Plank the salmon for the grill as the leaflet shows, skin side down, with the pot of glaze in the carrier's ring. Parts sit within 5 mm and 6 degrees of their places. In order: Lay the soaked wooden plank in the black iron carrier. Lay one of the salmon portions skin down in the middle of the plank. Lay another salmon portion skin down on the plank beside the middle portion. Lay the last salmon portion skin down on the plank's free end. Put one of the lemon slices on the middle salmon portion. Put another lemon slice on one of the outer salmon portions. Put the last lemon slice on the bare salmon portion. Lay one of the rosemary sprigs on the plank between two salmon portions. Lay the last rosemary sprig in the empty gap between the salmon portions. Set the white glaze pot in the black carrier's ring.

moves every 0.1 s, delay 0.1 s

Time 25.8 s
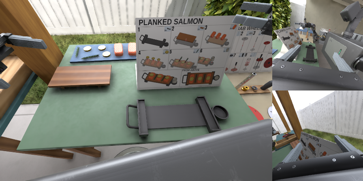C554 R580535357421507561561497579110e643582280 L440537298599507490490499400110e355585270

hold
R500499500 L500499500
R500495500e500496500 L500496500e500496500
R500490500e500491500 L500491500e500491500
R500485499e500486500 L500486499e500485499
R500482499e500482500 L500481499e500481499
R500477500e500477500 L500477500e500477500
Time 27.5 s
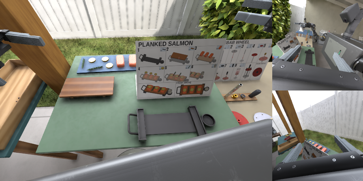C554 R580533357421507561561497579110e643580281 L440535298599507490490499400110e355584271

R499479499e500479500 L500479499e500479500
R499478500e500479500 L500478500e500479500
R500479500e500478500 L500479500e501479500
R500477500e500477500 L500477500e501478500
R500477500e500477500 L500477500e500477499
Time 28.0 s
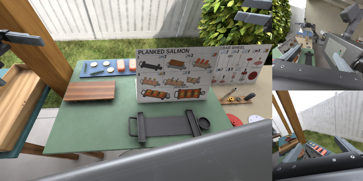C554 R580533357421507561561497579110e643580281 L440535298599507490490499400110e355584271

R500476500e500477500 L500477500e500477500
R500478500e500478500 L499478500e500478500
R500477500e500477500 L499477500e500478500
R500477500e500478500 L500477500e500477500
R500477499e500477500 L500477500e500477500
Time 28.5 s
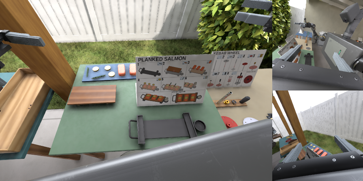C554 R580534357421507561561497579110e643580281 L440535298599507490490499400110e355584271

R500478499e500478500 L500478499e500478500
R500479500e500479500 L500478499e500479500
R500480500e500480500 L500479500e500479499
R500478500e500479500 L500479500e500478500
R500478500e500478500 L500479500e500478500
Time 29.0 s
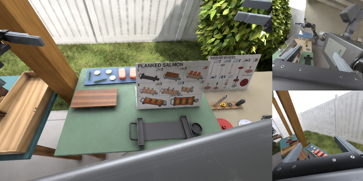C554 R580534357421507561561497579110e643580281 L440535298599507490490499400110e355584271

R500477500e500478500 L500478500e500478500
R500480500e499479499 L500479500e500479499
R500483500e498483499 L500483500e500481497
R500488500e498487499 L500488499e500486497
R500492500 L500493500e500492498
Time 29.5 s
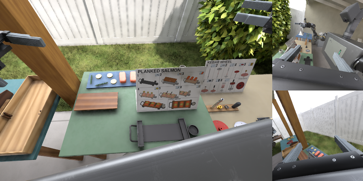C554 R580535357421507561561497579110e643581281 L440536298599507490490499400110e355585270

hold
R499499500
L500499500
hold
hold
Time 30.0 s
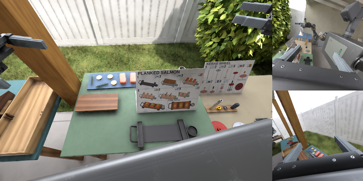C554 R580536357421507561561497579110e643582280 L440537298599507490490499400110e355585270

hold
B492500496
B478500489
B462501481
R504496490 B452501475
B448501474
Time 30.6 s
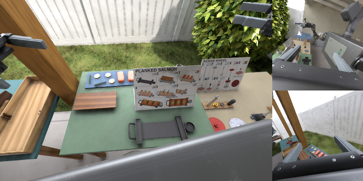C555 R580536357421508561561498579110e644582278 L440537298599507490490498401110e356585267

B451501477
B461501481
B477500488
hold
hold
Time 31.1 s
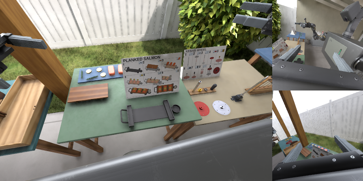C554 R580535357421506561561497579110e642582283 L440536298599507490490499400110e354585272

hold
hold
hold
hold
hold
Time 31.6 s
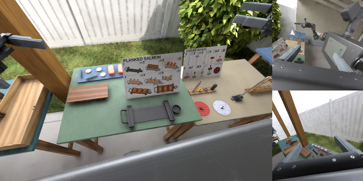C554 R580535357421507561561497579110e643582280 L440537298599507490490499400110e355585270

hold
L499500507498498502500
L500500509496496505500
L500499513493494507500
L500500517491492509500
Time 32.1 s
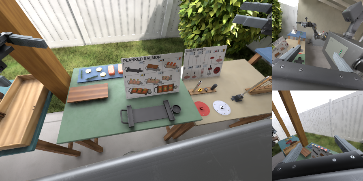C554 R580535357421507561561497579110e643582280 L440537300599509492493496400110e354583270

L499501521489490511500
L499503523488488512500e492468504
L498505523487487511500e490468499
L497506522487487510500e489468494
L496508520488486510500e491469496
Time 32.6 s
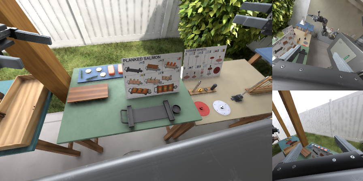C554 R580535357421507561561497579110e643582280 L440538311596528507514476404110e350567272

L495508519488486509500e492471495
L495511519488485509500e494474496
L495512519487485508500e496476498
L495514518488485508500e498479498
L494515516488485507500e498481498
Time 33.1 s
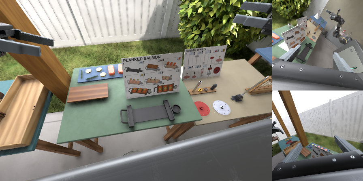C554 R580535357421507561561497579110e643582280 L438542319588543519537462415110e348557271

L493516515488484506500e496481496
L492517514488483505500e497484495
L492520514488483505500e499487498
L492521513489483504500e499489497
L491523513489483504500e500493500
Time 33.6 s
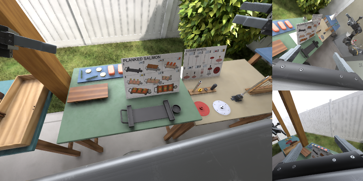C554 R580535357421507561561497579110e643582281 L435550327576556531561452437110e347548270

L491525512489483503500e500496500
L491527511489483502500e499495498
L490527511490482501492e499497497
L489530510490481500500e498502497
L489532509491481499500
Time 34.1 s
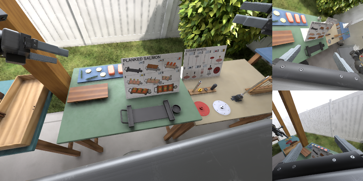C554 R580535357421507561561497579110e643582280 L430564334562567541578445470110e346546269

L489535509491481498500
L489536509492482497491
L488539509493481496500
L488541508494481494500
L488543507495481493500
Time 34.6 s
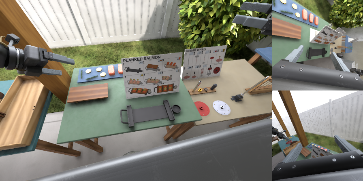C554 R580535357421507561561497579110e643582280 L425580338552570548580440501093e346552268

L488544507496482492491
L488545507498482491500
L488547507499482489500
L488549506501483488500
L487549506502483487488
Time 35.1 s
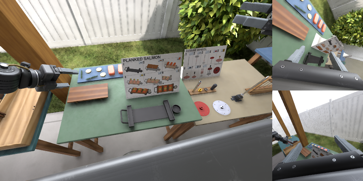C554 R580535357421507561561497579110e643582280 L419604342545566560564429530084e344570257

L488549506503484487500
L488550506505485486500e503534468
L489551506506486486500
L489552506507487485500
L489551507509488485500
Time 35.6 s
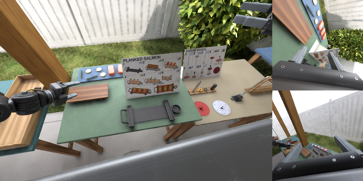C554 R580535357421507561561497579110e643582280 L414626344542554573540417538072e344583245

L489552507510488484500
L489553508511489484500
L491553508511490485500
L493549509511492487500
L495543509510494489500
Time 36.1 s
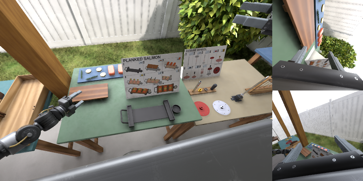C554 R580535357421507561561497579110e643582281 L409651348539532586510405530072e355605237

L498533509507496492500
L500523508504497495500
L501512505
hold
hold
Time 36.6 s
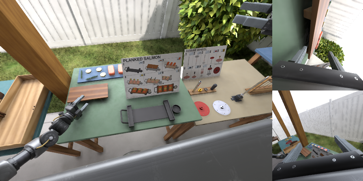C554 R580535357421507561561497579110e643582280 L408666351536518591496402521072e367618237

hold
L503503507501500500500
L506505514
L508505519
L508503519500500501500
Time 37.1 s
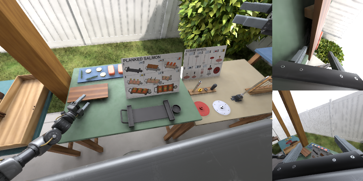C554 R580535357421507561561497579110e643582281 L410667355536518592496402520072e369619240

L507501517
L506500515
L503500509
hold
hold
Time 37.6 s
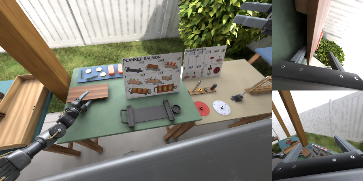C554 R580535357421507561561497579110e643582280 L412668361536518592497402520072e373621246

L500499500500500500460
L500499500500500500460
L500500500500500500460
L500500500500500500460
L500500500500500500460
L500499500500500500472
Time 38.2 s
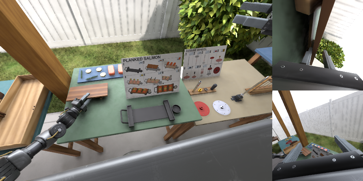C554 R580535357421507561561497579110e643582280 L413668362536518591497402520028e373621246

hold
hold
L500498500
L500492500
L500484500
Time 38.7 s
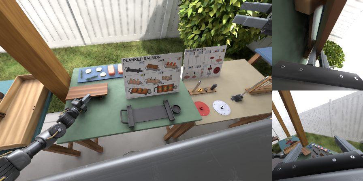C554 R580535357421507561561497579110e643582280 L413668361536519591497402521012e372621246

L500480500e488490499
L500481500
L500487500502501500500
hold
hold
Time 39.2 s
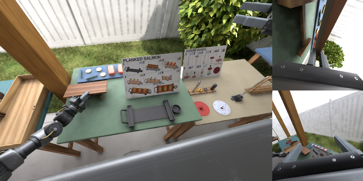C554 R580535357421507561561497579110e643582280 L413661362537518591497402520012e368617246

hold
L504493493
L510487486
L519484475
L526484468
L533484461
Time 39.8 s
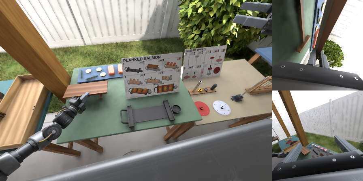C554 R580535357421507561561497579110e643582280 L417656355536518591497402520012e366617239

L538485459
L541488458
L544489460
L548491463
L551493468
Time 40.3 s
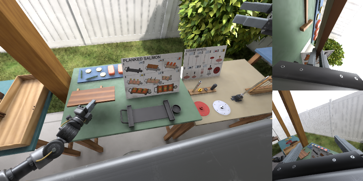C554 R580535357421507561561497579110e643582280 L434651338536518591497402520012e368620230

L554496474
L557499480e539527494
L559501486
L560503491
L559505494500500499500
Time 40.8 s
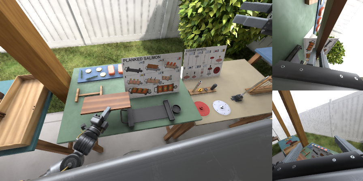C554 R580535357421507561561497579110e643582280 L462649325536517591497402520012e389634224

L560506495
L560506495
L560506495
L560507495e556511504
L560507496
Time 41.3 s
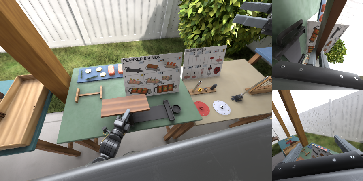C554 R580535357421507561561497579110e643582280 L488652323537518591496402520012e411642224

L559508496
L558510496
L553511496
L545511496
L533512497
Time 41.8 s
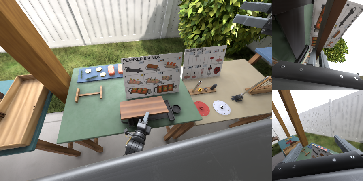C554 R580535357421507561561497579110e643582280 L516657321536517591496402520012e438644225

L521512498
L509508499
L502503499
L500500499
hold
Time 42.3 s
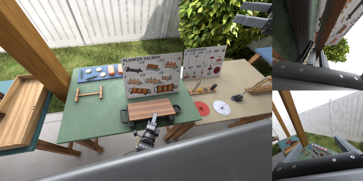C554 R580535357421507561561497579110e643582280 L526661320537518591496402520012e447642226

hold
hold
L499506499
L499513498500500501500
L499516498
L500514499500500501540
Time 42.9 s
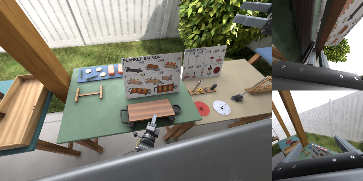C554 R580535357421507561561497579110e643582280 L526665319537518591497402521012e447642226

L500508500500500500540
L500503501500500500540
L499500501500500500540
L499500500500500500532
hold
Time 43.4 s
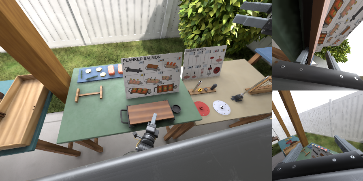C554 R580535357421507561561497579110e643582280 L526668320537519591497402521062e448642226

hold
hold
L500500500
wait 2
L495499490
L491499480
L486498471
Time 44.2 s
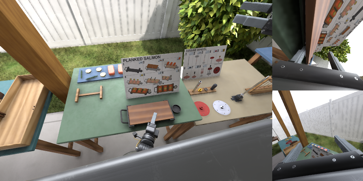C554 R580535357421507561561497579110e642582280 L525668317537519591497402521073e446643223

L484496470
L477492475498501503500
L470488483495502506500e464501488
L458486489492504510500
L449486492489506512500
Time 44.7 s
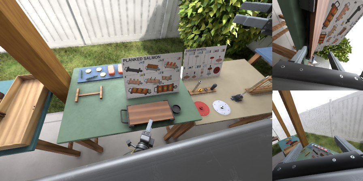C554 R580535357421507561561497579110e642582281 L514664306537524590503403525073e431643215

L442487493488507514500
L439487495488507515500
L438489496488507516500
L438490498488507516500
L437491500488506516500e446486519
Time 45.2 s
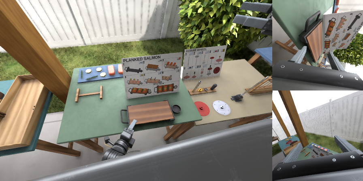C554 R580535357421507561561497579110e643582281 L487658303538550578529414542073e406640216

L439491501488506515500e441481528
L448493502490505512500e440475534
L458495503492504509500
L465496503494503508500
L468496503494502507500e436444561
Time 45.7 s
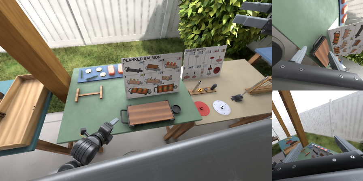C554 R580535357421507561561497579110e643582280 L464655304532568566548428550073e383631228

L471497501494502506500e443434568
L472498501495501506500e453426574
L473499500495501505500e468426571
L473500500495501505500e479429564
L465499501494501506500e486428554
